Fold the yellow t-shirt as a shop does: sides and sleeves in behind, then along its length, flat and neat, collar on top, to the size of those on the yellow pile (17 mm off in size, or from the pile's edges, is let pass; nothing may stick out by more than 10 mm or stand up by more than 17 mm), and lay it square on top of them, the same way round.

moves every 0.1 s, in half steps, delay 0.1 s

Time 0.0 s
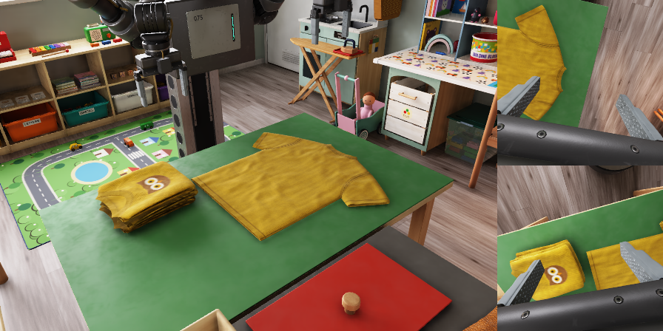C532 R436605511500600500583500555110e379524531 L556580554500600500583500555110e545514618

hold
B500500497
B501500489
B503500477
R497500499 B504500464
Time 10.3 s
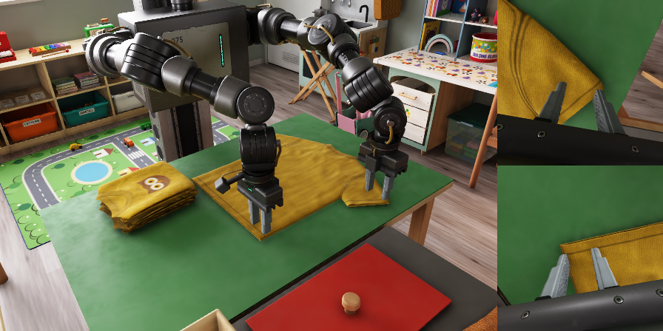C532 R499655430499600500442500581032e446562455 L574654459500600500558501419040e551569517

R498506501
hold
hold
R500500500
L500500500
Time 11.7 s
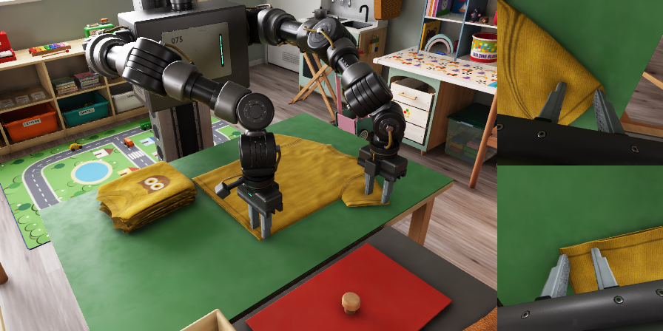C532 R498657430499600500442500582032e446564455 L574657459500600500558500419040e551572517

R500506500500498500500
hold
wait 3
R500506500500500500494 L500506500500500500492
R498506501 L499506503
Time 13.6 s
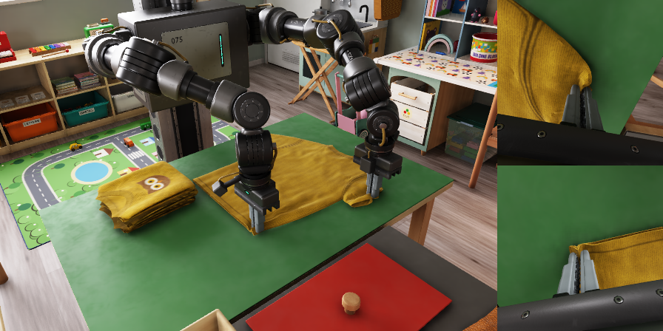C532 R497657433500600499442501581004e443563453 L572657462500600499558499419004e557569521

R497506502
L499508503503500501490
R498508501
hold
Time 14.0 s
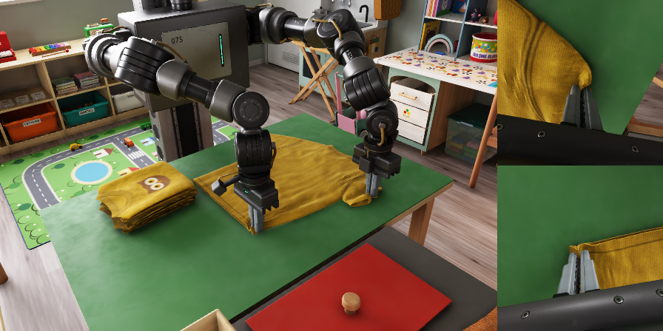C532 R497657433500600499442501581004e443563453 L572657463500600500558500419003e557568521

hold
R497504502 L496500505
R496500505 L493492511
R496496505 L490484515500500500500
R497492506 L488476516
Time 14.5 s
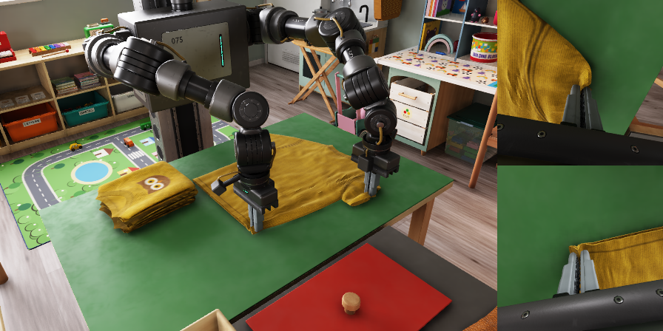C532 R496657433500600499442500581004e442563453 L571656464500600500558500419003e558567522

R495490507496500498500 L486472520496500498500
R495488507492500493500 L483468523494500497500
R493488508488500491500 L481464527493500495500
R493484508488500491500 L477460529493500495500
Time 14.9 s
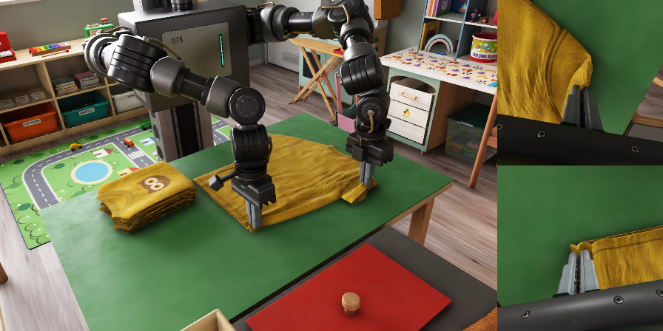C532 R495655435502600496442505581004e440561451 L568651468502600497558497419003e564562528

R492484509488500491500 L477456532492500493500
R493482511485500490500 L476452534490500494500
R491482512484500488500 L473452538489500493500
R492482514484500488500 L472454539489500493500
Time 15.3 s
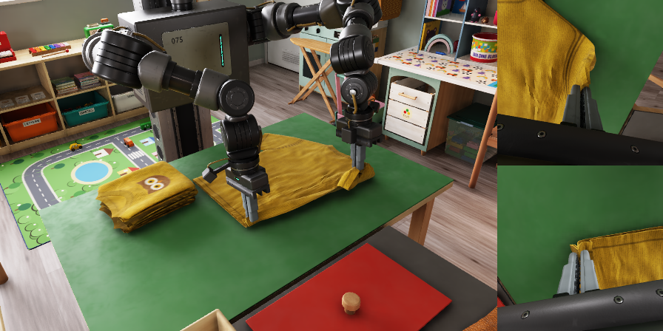C532 R494652437509599486443516580004e433557449 L563642474506599490558489419003e571554536

R491484512484500488500 L472456539489500493500e516460537
R490486510484500488500 L472460536491500492500
R490488510484500488500 L473468538491500492500
R491492512484500488500 L472480536489500493500
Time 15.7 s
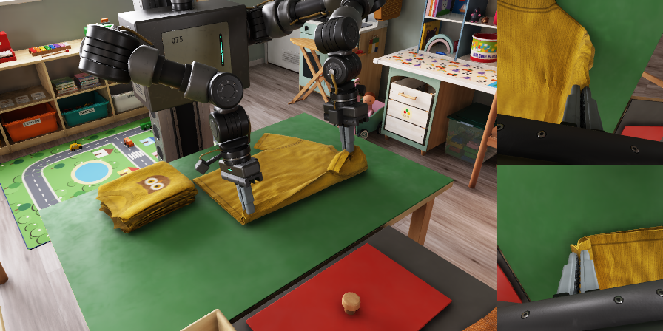C532 R492649439517596476444529578004e428554447 L558633482512598483557479420003e575546544

R493496511484500488500 L473494538489500493500
R493500511484500488500 L473508538489500493500
R493506511485500490500 L473520538490500494500
R491508512484500488500 L471530537490500494500
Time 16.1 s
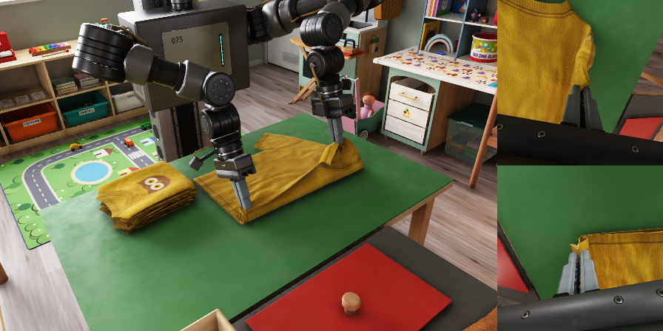C532 R490648441524591466447542574004e425553446 L552633489517595475555470422003e578544548

R491510512482500489500e508504502 L472536536491500492500
R491512512482500489500e511506503 L472542539490500490500
R493512511485500490500e516508504 L472542536491500492500
R491512512485500490500 L474542535489500493500
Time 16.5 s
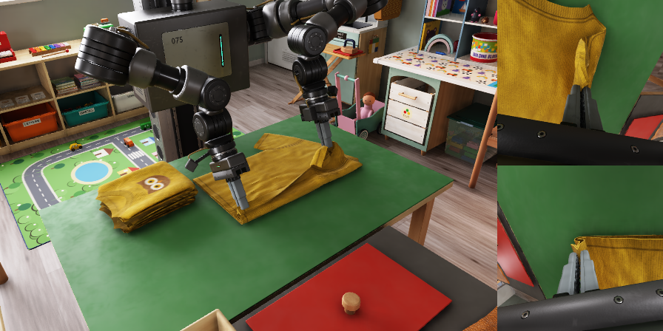C532 R489650444531584456451554569004e426554447 L547640497522592468554461425003e578547547

R492510509485500490500 L475540533490500494500e476518463
R492512509488500491500 L477538532492500493500e469508458
R495510507492500493500 L479534528495500496500e462498457
R495508507495500496500 L482530524496500498500e467504463
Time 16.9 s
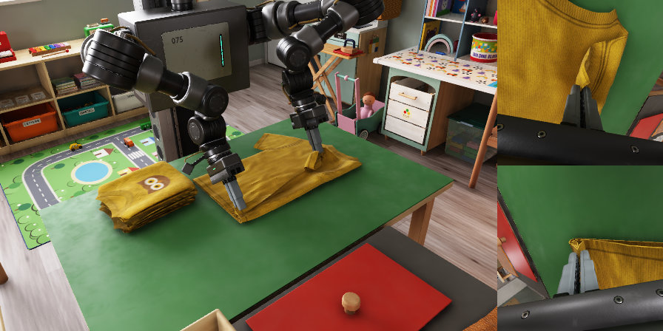C532 R487652446536578449455563563004e429557447 L542648503526589463552454428003e573551540

R495506507 L485526522
R495506507 L489524520
R498506504 L490518515
R498504504 L491514512
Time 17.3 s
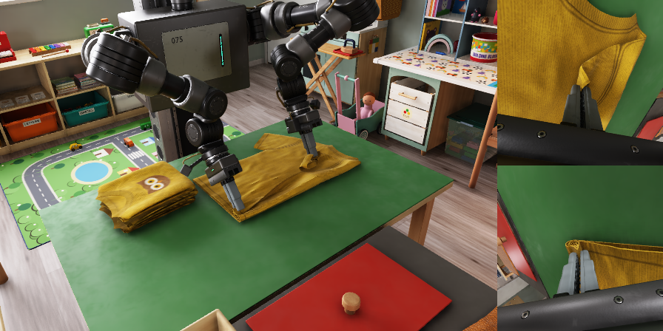C532 R486654447537577448455564562004e431559447 L540653507527588461551453428003e568553534

hold
hold
L500500500
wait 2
R501500497 L502500499
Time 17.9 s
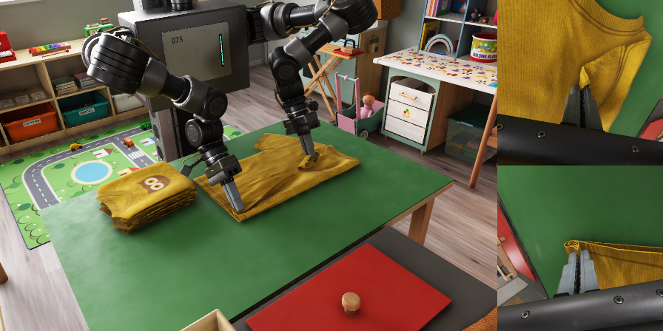C532 R486654447537577448455564562004e431559447 L539654509527588462552453428003e567554532

R502500496 L502500496
R504498495 L502500496
R504498495500500500510 L502498496500500500511
R504496495 L506496494
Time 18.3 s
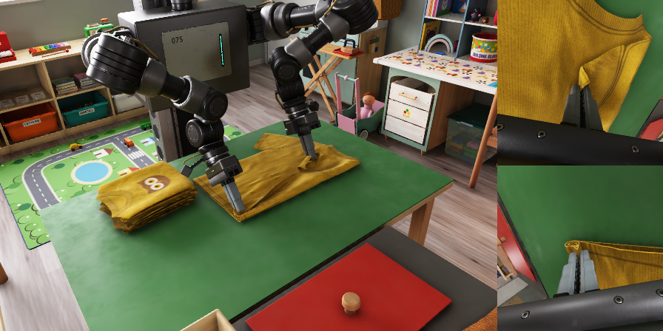C532 R487654447537577448455564562004e431559447 L539654508527588462551453428003e567555532

R503494494500500500518 L507494492500500500521
R505492493 L507494492
R505492493500500500508 L507494492500500500510
R503492494 L506494490
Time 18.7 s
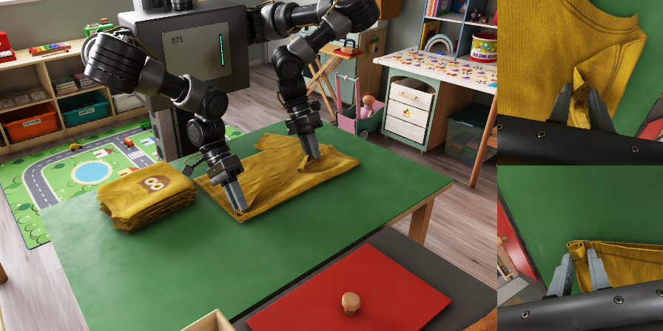C532 R488653445537577448455564562028e430559447 L540653507527589462551453428031e569554534

R503492494500500500506 L506494490500500500506
R504494495 L505494493
R504496495 L506494494
hold
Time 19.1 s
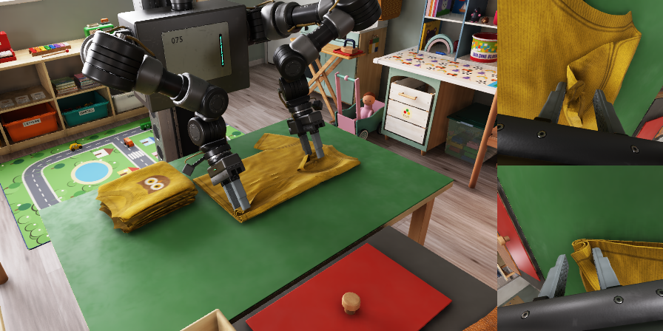C532 R488652444537577448455564563036e429558447 L541652505527589462552454428040e570553535

hold
hold
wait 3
R498498501508500507500 L498502501511500507500
R498498504520500514500 L499504503522500515500
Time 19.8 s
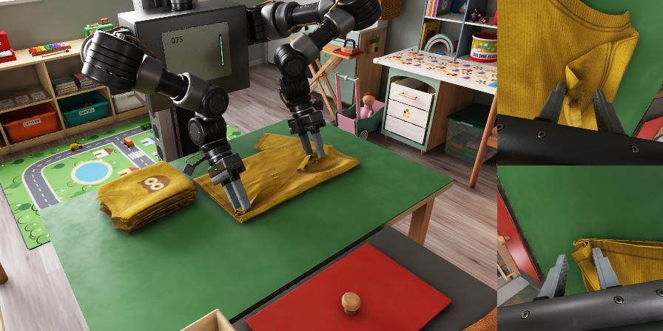C532 R489652444537577448455564562036e429558447 L542652504527589462551454428040e571553536

R496496505524500518500 L499504503527500519500
R495500507526500517500 L498504504524500518500
R493498508526500517500 L495502503522500518500
R493500511524500518500 L495502503521500516500
